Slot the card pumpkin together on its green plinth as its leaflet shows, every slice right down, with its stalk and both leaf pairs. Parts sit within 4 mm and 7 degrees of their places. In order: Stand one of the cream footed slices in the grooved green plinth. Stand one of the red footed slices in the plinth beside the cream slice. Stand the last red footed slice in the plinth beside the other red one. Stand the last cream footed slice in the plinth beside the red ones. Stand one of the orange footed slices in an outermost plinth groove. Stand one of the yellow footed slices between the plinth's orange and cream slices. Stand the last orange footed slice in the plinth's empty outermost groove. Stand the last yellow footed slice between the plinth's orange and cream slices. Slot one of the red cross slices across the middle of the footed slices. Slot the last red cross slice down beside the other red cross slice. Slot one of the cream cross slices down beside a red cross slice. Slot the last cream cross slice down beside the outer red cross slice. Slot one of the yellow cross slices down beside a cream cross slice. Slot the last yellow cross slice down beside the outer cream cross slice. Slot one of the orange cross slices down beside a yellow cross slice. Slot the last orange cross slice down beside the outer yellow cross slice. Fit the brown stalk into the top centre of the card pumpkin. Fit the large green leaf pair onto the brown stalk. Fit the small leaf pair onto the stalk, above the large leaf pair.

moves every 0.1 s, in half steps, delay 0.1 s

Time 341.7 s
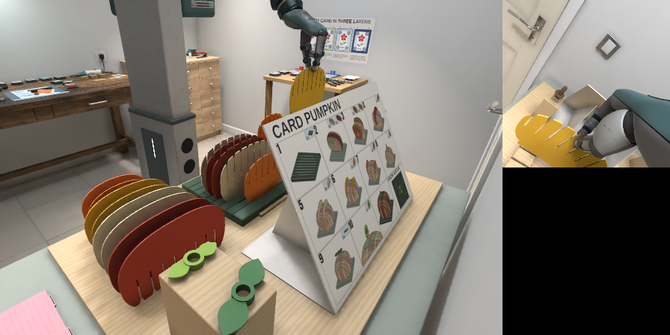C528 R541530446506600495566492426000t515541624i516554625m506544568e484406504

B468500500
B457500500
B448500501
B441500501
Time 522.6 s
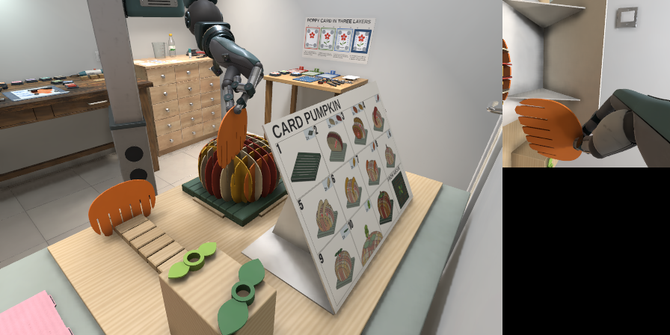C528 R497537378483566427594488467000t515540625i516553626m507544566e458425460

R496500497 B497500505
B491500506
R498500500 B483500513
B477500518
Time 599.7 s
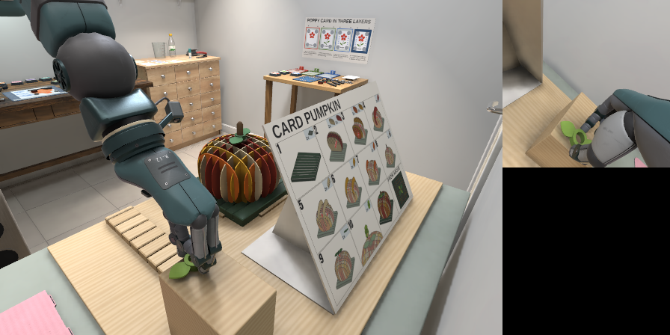C528 R483566316500600500575499434011t515528624i515566625m506543574e412452373

Rt500505499i500496499m500500497
Rt500504499m500500497
hold
hold
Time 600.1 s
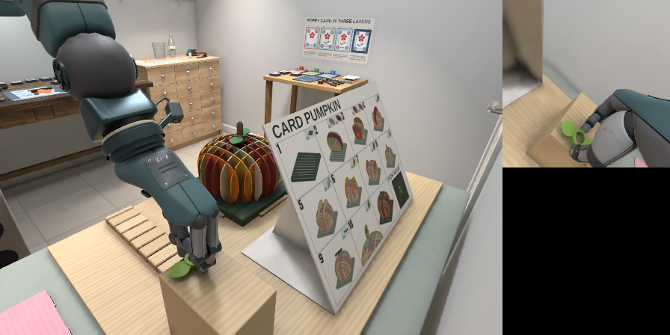C528 R483566316500600500575500434010t515529624i515566625m506543569e412452373

R500480500
R496458503
R484450514
R468452528
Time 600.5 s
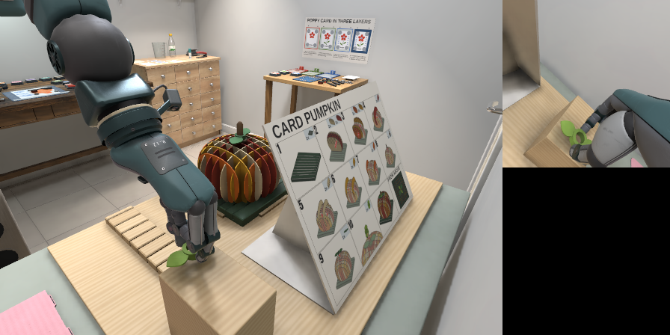C528 R482559317501600500575499434010t515529624i515566625m506543569e411444374

R452454544
R437456552
R422458540502504502500
R413464515502508502500
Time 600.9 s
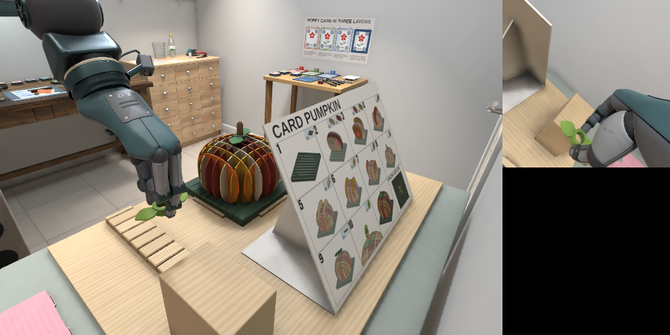C528 R471551325501600499575499434010t515529624i515566625m506543569e409430376

R414480478502514500500t500505499i501495499m500501499
R424494451502516500500
R440500448502514502500i501496499m500500499
R457500460500510502500t500504499
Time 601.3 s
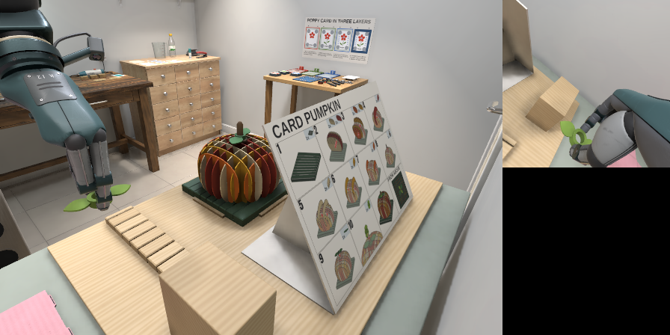C528 R454547320500600500568500426011t515529624i516565625m506544568e401420373

R477500479500506500500i500496499
R491500493
R496500497
hold
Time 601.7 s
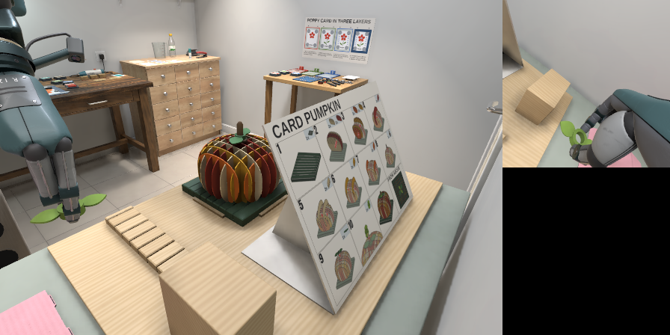C528 R450547316500600500565500424011t515529624i515565625m506544567e398420371

hold
hold
B500500504
B500500515
B500500531
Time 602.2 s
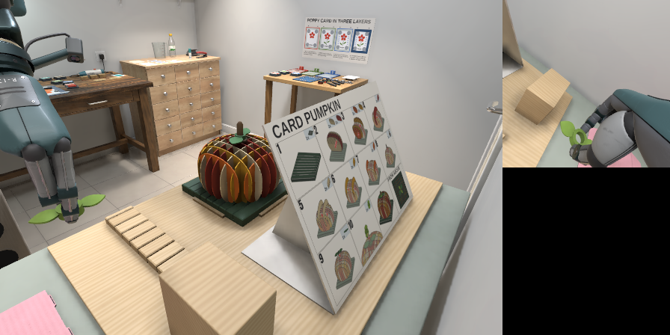C528 R451547317500600500565500424011t515529624i515565625m506544567e399420372

R502500502 B500500546
B500500558
R500500502 B500500566
R500500502 B500500570
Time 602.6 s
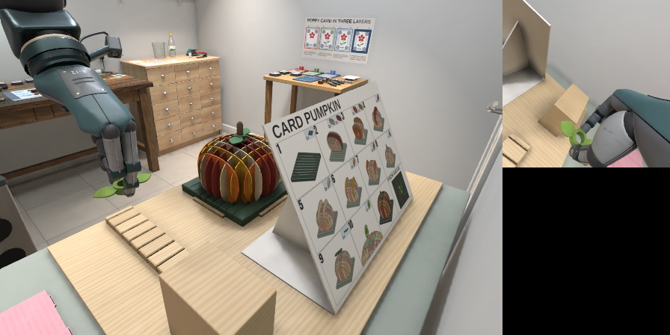C528 R463547331500600500574500433011t515529624i515565625m506544567e404420379

B500500569
B500500565
B500500557
B500500545
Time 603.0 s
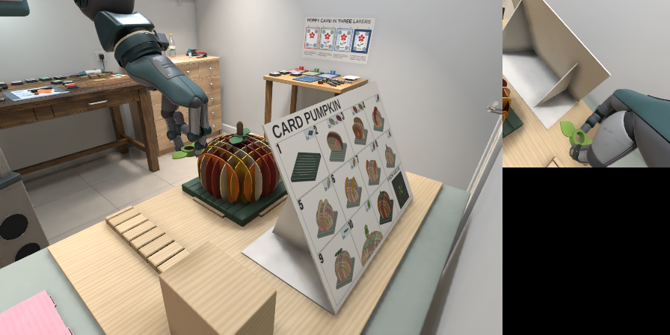C528 R478547358500600500586500450011t515529624i515565625m506544567e410420393

R500500498 B500500530
B500500514
R498500498 B502500501
B507500493
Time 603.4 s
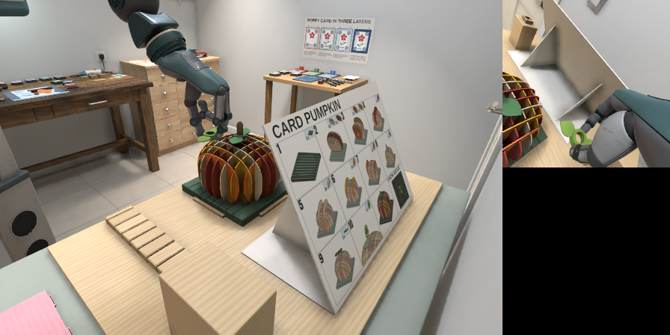C528 R483547372500600500591500458011t515529624i515565625m506544567e412420400

B514500488
B520500483
B526500478
R500500500 B532499473
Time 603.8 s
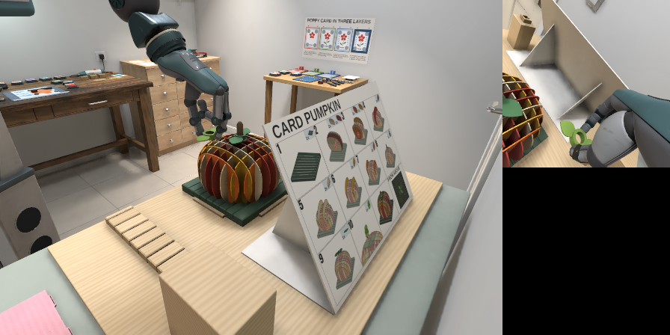C528 R482547373500600500589500455011t515529624i515565625m506544567e413420405

B538499469
B544499466
B549498463
B553498457
